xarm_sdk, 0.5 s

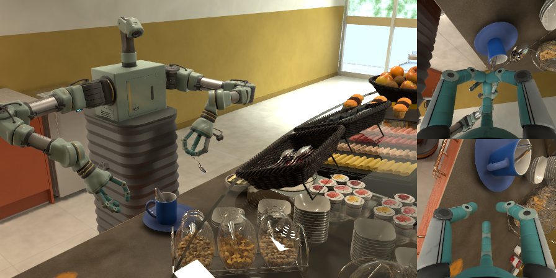R 406 -370 121, 43 43 -79, 89 -8 44, 40, tips 0 -28 146, 24 14 147, -25 14 147. L 440 -57 214, -6 -58 -81, 98 13 -16, 2, tips 0 7 132, 7 -4 133, -11 -5 133. Camera 1482 -1088 827, -63 69 -35, 74 67 -1
right.set_servo_cartesian([406.3, -369.9, 121.2, 150.7, -24.5, 98.1])
right.set_gripper_position(241)
right.move_thumb(0.0, -27.8, 146.4)
right.move_index(24.5, 14.2, 146.7)
right.move_middle(-24.5, 14.0, 146.6)
left.set_servo_cartesian([440.1, -56.8, 213.6, -168.7, 34.2, 103.8])
left.set_gripper_position(13)
left.move_thumb(0.0, 6.6, 131.6)
left.move_index(7.4, -3.8, 133.1)
left.move_middle(-11.2, -4.9, 132.9)

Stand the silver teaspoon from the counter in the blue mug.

right.set_servo_cartesian([406.2, -369.9, 121.2, 150.7, -24.5, 98.1])
right.set_gripper_position(240)
right.move_thumb(0.0, -27.6, 146.4)
right.move_index(24.3, 14.2, 146.7)
right.move_middle(-24.7, 14.2, 146.7)
left.set_servo_cartesian([464.6, -152.5, 243.0, -141.6, 19.0, 151.8])
left.set_gripper_position(0)
left.move_thumb(0.0, 4.9, 130.8)
left.move_index(1.1, -1.1, 129.0)
left.move_middle(-5.7, -3.3, 129.8)
